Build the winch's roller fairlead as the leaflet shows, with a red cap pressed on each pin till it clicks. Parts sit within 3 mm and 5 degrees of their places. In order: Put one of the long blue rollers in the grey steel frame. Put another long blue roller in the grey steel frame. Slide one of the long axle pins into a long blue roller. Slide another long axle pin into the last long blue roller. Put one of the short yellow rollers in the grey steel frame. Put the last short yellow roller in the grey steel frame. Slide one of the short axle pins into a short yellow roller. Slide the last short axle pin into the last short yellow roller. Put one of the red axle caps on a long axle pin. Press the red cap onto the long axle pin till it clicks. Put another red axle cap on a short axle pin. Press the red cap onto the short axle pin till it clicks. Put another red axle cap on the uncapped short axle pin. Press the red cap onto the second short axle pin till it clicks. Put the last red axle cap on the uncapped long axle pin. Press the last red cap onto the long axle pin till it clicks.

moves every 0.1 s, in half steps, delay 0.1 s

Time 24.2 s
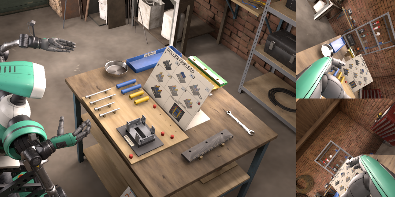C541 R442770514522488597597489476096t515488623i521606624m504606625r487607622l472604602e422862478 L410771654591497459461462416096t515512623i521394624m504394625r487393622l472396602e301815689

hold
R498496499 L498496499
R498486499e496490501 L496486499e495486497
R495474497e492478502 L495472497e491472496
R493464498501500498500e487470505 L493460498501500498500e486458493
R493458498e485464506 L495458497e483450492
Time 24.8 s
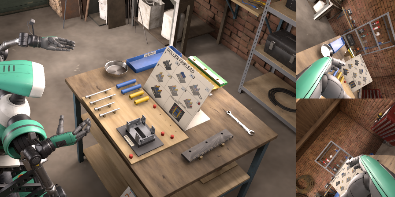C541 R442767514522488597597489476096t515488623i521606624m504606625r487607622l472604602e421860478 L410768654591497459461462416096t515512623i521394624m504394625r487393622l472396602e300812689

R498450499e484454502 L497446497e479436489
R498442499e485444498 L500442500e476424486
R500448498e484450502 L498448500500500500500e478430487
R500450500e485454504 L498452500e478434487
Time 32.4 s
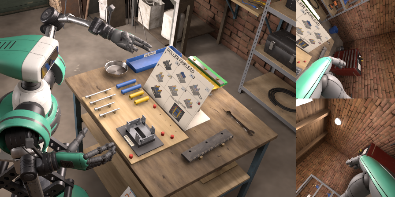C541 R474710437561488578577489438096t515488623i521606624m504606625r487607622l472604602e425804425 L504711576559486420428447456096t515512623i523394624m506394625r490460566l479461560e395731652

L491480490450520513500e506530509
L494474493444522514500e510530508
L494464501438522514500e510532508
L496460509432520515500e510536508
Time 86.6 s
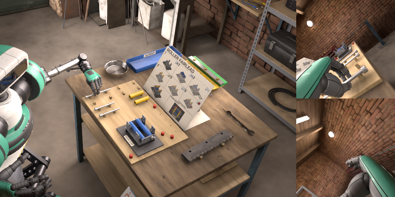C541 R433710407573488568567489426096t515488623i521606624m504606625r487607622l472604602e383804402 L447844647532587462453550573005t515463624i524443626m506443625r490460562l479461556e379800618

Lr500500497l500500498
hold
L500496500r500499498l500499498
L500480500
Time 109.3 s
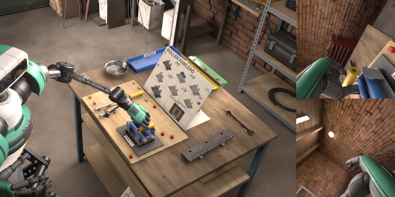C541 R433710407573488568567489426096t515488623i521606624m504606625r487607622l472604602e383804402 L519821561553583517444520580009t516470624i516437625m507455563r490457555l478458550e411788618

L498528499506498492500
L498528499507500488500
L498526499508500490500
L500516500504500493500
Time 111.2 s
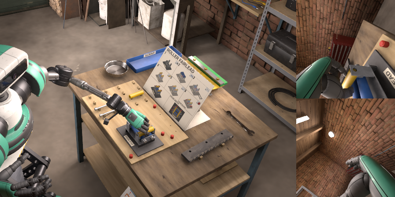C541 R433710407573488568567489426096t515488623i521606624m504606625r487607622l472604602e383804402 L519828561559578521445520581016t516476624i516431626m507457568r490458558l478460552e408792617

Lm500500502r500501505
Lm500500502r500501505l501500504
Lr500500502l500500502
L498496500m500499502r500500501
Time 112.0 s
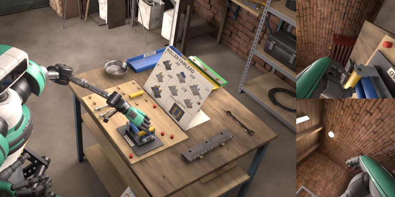C541 R433710407573488568567489426096t515488623i521606624m504606625r487607622l472604602e383804402 L519824562559578521445520581018t515476624i515430626m507456574r490460566l478461559e408791618

L501438545500500502500
L506464579
L508490603
L507508610500502500500
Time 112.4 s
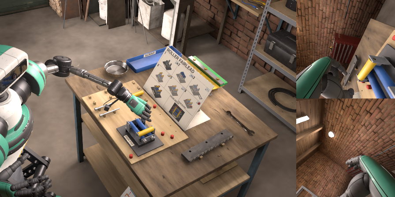C541 R433710406573488568567489426096t515488623i521606624m504606625r487607622l472604602e383804402 L520813573559578522444519581023t515479624i515427626m507456575r490460566l478461559e407782623

L508514612
L506516612
L499516610
L493516611
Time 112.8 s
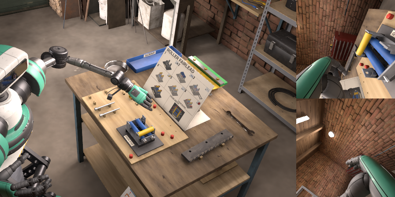C541 R433710407573488568567489426096t515488623i521606624m504606625r487607622l472604602e383804402 L521816595559578521445519581023t515479624i515427626m507456575r490460566l478461559e402772629

L487516611
L480516608
L473516606500502500500
L467516605
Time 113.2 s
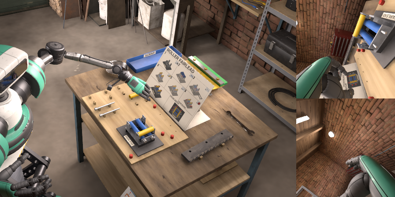C541 R433710407573488568567489427096t515488623i521606624m504606625r487607622l472604602e383804402 L518819617559578521445519581023t515479624i515427626m507456575r490460566l478461559e398767631

L462516603
L458516602
L457522600e481530497
L460528595e490540492
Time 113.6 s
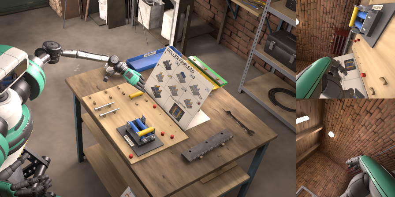C541 R433710407573488568567489427096t515488623i521606624m504606625r487607622l472604602e383804402 L511823638559578521446520582023t515479624i515427626m507456575r490460566l478461559e393767632

L467544574500500500500e501546487
L479554549e511542485
L489558523
L498548509
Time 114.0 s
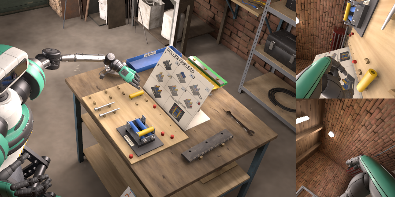C541 R433710407573488568567489427096t515488623i521606624m504606625r487607622l472604602e383804402 L505832652560578520446520582023t515479624i515427626m507456575r490460566l478461559e393776630

L500528500
L500510500
hold
hold
hold
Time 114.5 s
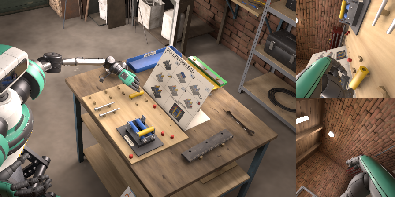C541 R433710407573488568567489426096t515488623i521606624m504606625r487607622l472604602e383804402 L505837653559578520446520582023t515479624i515427626m507456575r490460566l478461559e395781628

L501514496
L502530493
L504540491
L506534492
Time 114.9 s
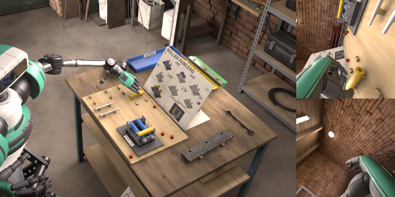C541 R433710407573488568567489426096t515488623i521606624m504606625r487607622l472604602e383804402 L505841652559578521446520582023t515479624i515427626m507456575r490460566l478461559e395782627

L503522495
L500508498500502500500
hold
Lt500496500i500504500
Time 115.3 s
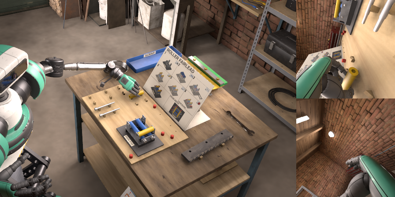C541 R433710407573488568567489426096t515488623i521606624m504606625r487607622l472604602e383804402 L506845651560578520447520582023t515479624i515427626m507456575r490460566l478461559e397786625

Lt500494500i500507500
L502500500t500494500
Lt500495500i500507500
Lt500496500i500507500
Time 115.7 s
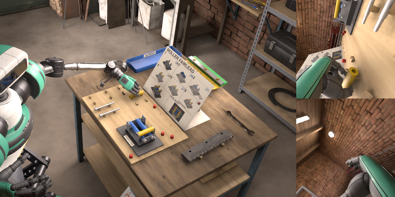C541 R433710407573488568567489426096t515488623i521606624m504606625r487607622l472604602e383804402 L506845651560578520447520582014t515474624i515433626m507456575r490460566l478461559e397786625

Lt500496500i500507500
Lt500496499i500506498
Lt501489497i502512496m500500497r500500498l500500498
Lt501482494i503518493r500500497l501500497
Lt501481494i503519493m500500497r500500497
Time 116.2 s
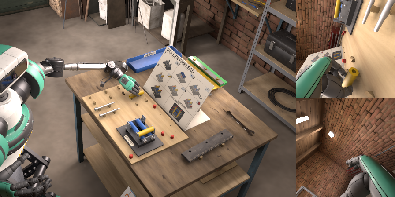C541 R433710407573488568567489426096t515488623i521606624m504606625r487607622l472604602e383804402 L506844651560578520447520582010t515472625i515437626m507456574r490460565l478461559e397786625

Lt502480494i504520493m500500497r500500497l501499497
Lt502481494m500500497r500500497
Li503520493m500500497r500500497l500500498
Lm500500497r500500497l500500498
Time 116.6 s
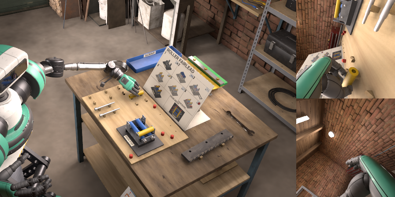C541 R433710407573488568567489426096t515488623i521606624m504606625r487607622l472604602e383804402 L506844651560578520447520582009t515471624i517438626m507456570r490460561l479460555e397786625

hold
Lm500500497r500499498l500499498
L498490500
L500472500m500500497r500499498l500499498
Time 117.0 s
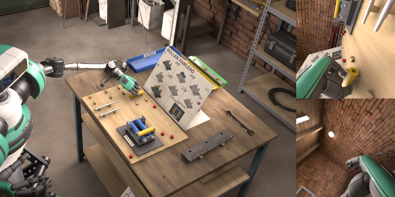C541 R433710407573488568567489426096t515488623i521606624m504606625r487607622l472604602e383804402 L506845651560578520447520582009t515471624i515438626m507456566r490460558l479460553e397786625

L500446492e479462524
L500422475
L500412452m500499499r499498499l500499500
L503414429
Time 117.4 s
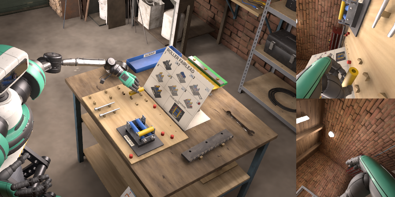C541 R433710407573488568567489426096t515488623i521606624m504606625r487607622l472604602e383804402 L506835649560578520446520582009t515471624i515438626m507456564r490459556l478459551e393779629

L504428410500502502500e467452517
L503446398499502502500e476468510
L502464394499500502500
L503476390499500502500
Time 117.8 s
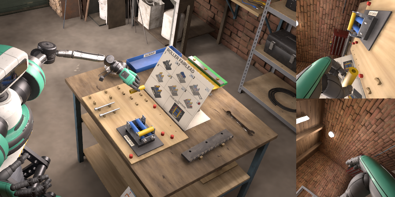C541 R433710407573488568567489426096t515488623i521606624m504606625r487607622l472604602e383804402 L506821632559578520447519582009t515471624i515438626m507455563r490457556l478458551e387768633

L502482388497500503500
L502484386
L502484386497500503500
L501484384
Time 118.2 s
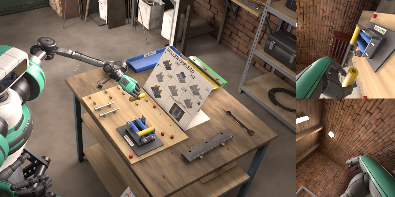C541 R433710407573488568567489426096t515488623i521606624m504606625r487607622l472604602e383804402 L507817610558579519446519582009t515471624i515438626m507455563r490457556l478458551e387763634

L502488388497500503500
L503494392
L503506415
L501522446498498500500
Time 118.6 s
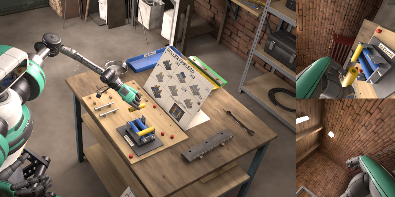C541 R433710407573488568567489426096t515488623i521606624m504606625r487607622l472604602e383804402 L507814587556581518446519582009t515471624i515438626m507455563r490457556l478458551e395755633

L500526475
L500516492498500500500
hold
hold
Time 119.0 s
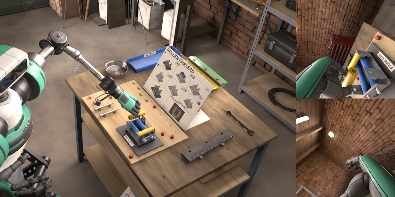C541 R433710407573488568567489426096t515488623i521606624m504606625r487607622l472604602e383804402 L507818579556581518446519582009t515471624i515438626m507455563r490457556l478458551e401751632

hold
L500508500497500505500
L502516500494500508500
L502520501
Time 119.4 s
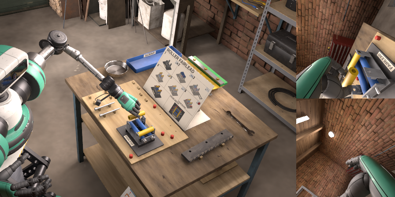C541 R433710407573488568567489426096t515488623i521606624m504606625r487607622l472604602e383804402 L507819579555582517446520582009t515471624i515438626m507455563r490457556l478458551e402751632

L503524503
L500526500503502495500
L498528499506500490500
L497528503508498490500
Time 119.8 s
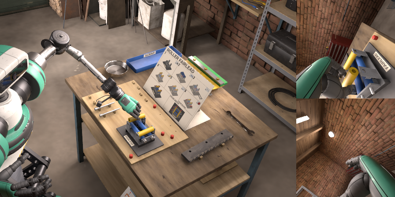C541 R433710407573488568567489426096t515488623i521606624m504606625r487607622l472604602e383804402 L507824579554583515446520582009t515471624i515438626m507455563r490457556l478458551e404751631

L498524500508500490500
L500512498
L500504498501500496500
L500500500
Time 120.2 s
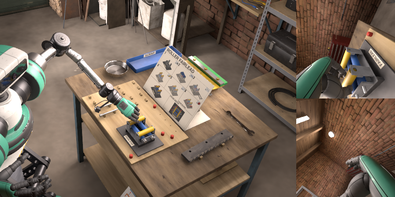C541 R433710407573488568567489426096t515488623i521606624m504606625r487607622l472604602e383804402 L507828579559578519447520583009t515471624i515438626m507455563r490457556l478458551e405753631

hold
hold
L500500500t501491498i502511497
Lt501500500i500501500
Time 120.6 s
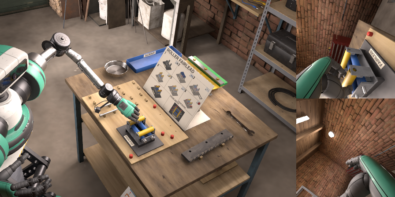C541 R433710407573488568567489426096t515488623i521606624m504606625r487607622l472604602e383804402 L507828579560578519447520582010t515471624i515438626m507455563r490457556l478458551e405753631

Lt500501500i500499500
Lt500501500i500498500
Lt500501500i500498500
Lt500502500i500498500
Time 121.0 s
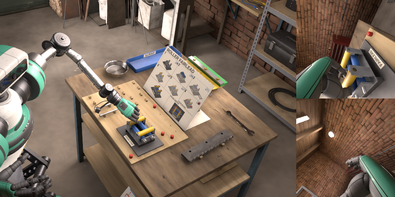C541 R433710407573488568567489426096t515488623i521606624m504606625r487607622l472604602e383804402 L507828579560578519447520582013t515473624i515435626m507455563r490457556l478458551e405753631

Lt500504500i500495500m500502503r500501504l501502502
Li500496499m500501503l500501503
Lt500501500m499502508r500503504l501502505
Lm499501507r500501505l500501503
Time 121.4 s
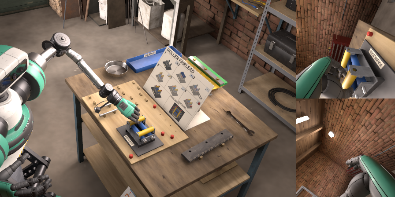C541 R433710407573488568567489426096t515488623i521606624m504606625r487607622l472604602e383804402 L507828579560578519447520582018t515477624i515431626m507456566r490458559l478459554e405753631

Lt500499500m500500506r500501505
Lm500500502r500500504l500500502
Lm500499502
hold
Lr500500501l501500502
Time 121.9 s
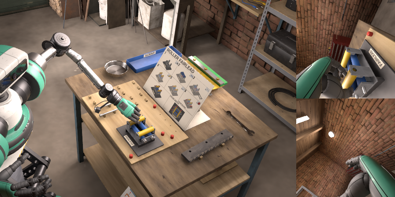C541 R433710407573488568567489426096t515488623i521606624m504606625r487607622l472604602e383804402 L507828579560578519447520582017t515476624i515430625m506457573r490460565l478460557e405753631

L500496500m500500501
L499482502e499486502
Re499500502 L497464505l500501501e490474502
Re500500500 L496450507e483470504
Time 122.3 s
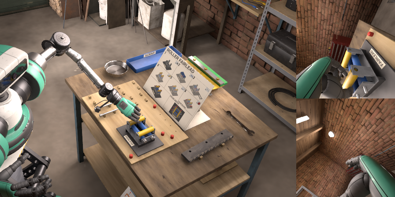C541 R433710407573488568567489427096t515488623i521606624m504606625r487607622l472604602e383804402 L507826580560578519447520582017t515476624i515430625m506457574r490460566l479460559e404753631

Re500502498 L494446508500500502500e481470505
L497444503e485466500
L500446502e491458498
L499458502e493462498
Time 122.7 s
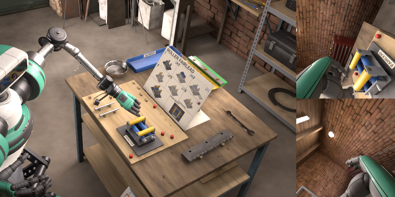C541 R433710407573488568567489426096t515488623i521606624m504606625r487607622l472604602e383804402 L506816581559578519447520582017t515476624i515430625m506457574r490460566l478461560e401746632

L500474502e499472496
hold
hold
hold
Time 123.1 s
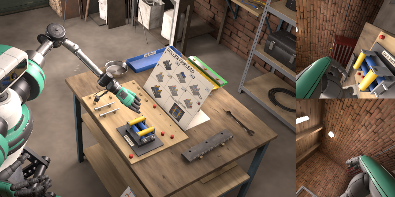C541 R433710407573488568567489426096t515488623i521606624m504606625r487607622l472604602e383804402 L506812581559578519447520582017t515476624i515430625m506457574r490460566l478461560e400741631

hold
Lt500502500i500497501m500500502
Lt499512502i501486502m499498517
Lt500525501i505474501m498481539
Lt500531499i505473499m497449546
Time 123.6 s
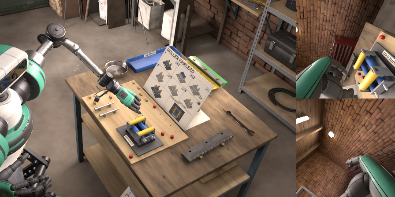C541 R433710407573488568567489426096t515488623i521606624m504606625r487607622l472604602e383804402 L506811581559578519447520582029t515483626i516420627m506457586r490460566l478461560e400741631

Lt500524497i506479497m500445532
Lt500513497i504490497m502460509
Li503496499m503481500
hold
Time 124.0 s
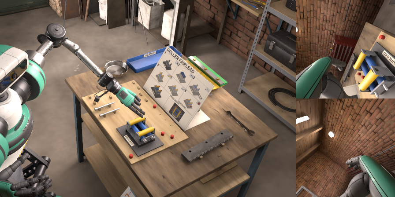C541 R433710407573488568567489426096t515488623i521606624m504606625r487607622l472604602e383804402 L506811581559578519447520582096t515511623i523397625m506400626r490460566l478461560e400741631

Lm500496500
hold
hold
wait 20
L488504503495502505500t500492502i500503501m500503500
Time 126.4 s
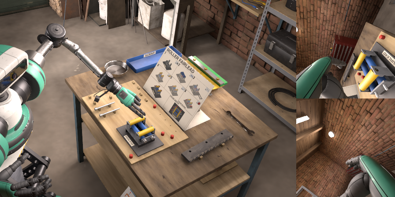C541 R433710407573488568567489426096t515488623i521606624m504606625r487607622l472604602e383804402 L506811581559578519447520582096t515512623i524395624m506394625r490460566l478461560e400741631

L476510512490506509500t500486502i500509501m500508500
L461514533482508511500t500484501i500512501m500512500
L445520553474508513500t500489500i500510500m500512500
L435526568470508514500t500491499i500509499m500512500
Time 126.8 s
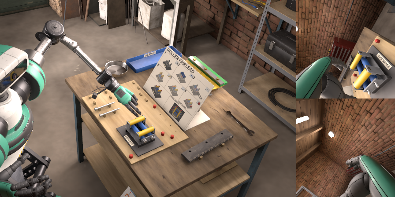C541 R433710406573488568567489426096t515488623i521606624m504606625r487607622l472604602e383804402 L500814585555583510449524583076t515497625i524406626m506404625r490460566l478461560e398736631

L428530572470510512500t500489500i500510500m500512500
L425534571468510512500t500486500i500511500m500512500
L424534567468510512500t500488500i500512500m500512500
L425532561468512512500t500491500i500511500m500512500e506498499
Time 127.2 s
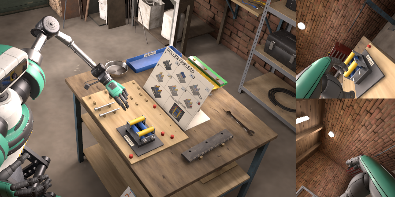C541 R433710407573488568567489427096t515488623i521606624m504606625r487607622l472604602e383804402 L484821600547587485452540578045t515481624i524421626m506421625r490460566l478461560e392730630

L424528557468512510500t500491500i500512500m500512500
L425526552468512510500t500501500i500501500m500501500
L430530549469510508500t501493499i500505499m500503499r500500498l501500499
L445546537477508506500t500497500i500505500m500504500r500499500l501500500
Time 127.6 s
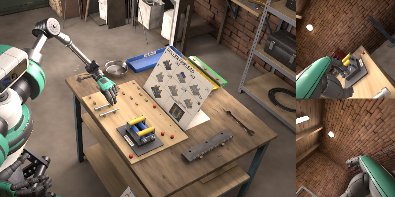C541 R433710407573488568567489427096t515488623i521606624m504606625r487607622l472604602e383804402 L471825608540585465454552572032t515476624i524429626m506429625r490460566l478461560e393732631

L464560522485506504500i500505500m500505500r500500501
L484558508i500501500m501500500r500500501
L495546503t500491498i500504499m500503499r500500499l500500499
L500524500t500499500i500501500m500501500r500500499l500499500
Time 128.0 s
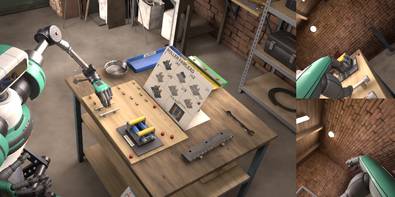C541 R433710407573488568567489427096t515488623i521606624m504606625r487607622l472604602e383804402 L464836612537582455456558569024t515472624i524434625m506433625r490460566l479461560e393744633

Lt500495499i500503500m500503500l500500499
L502500500t500504501i500499501m500500501r500500501l500500501
L500500500i500499500
hold
L501506496
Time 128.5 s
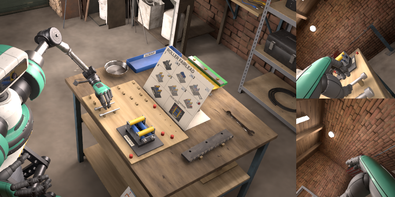C541 R433710407573488568567489426096t515488623i521606624m504606625r487607622l472604602e383804402 L464838612537582456456557569020t515470624i524435626m506435626r490460566l479461560e393747633

L507518488
L510528483498500500500
L512532481
L511524485
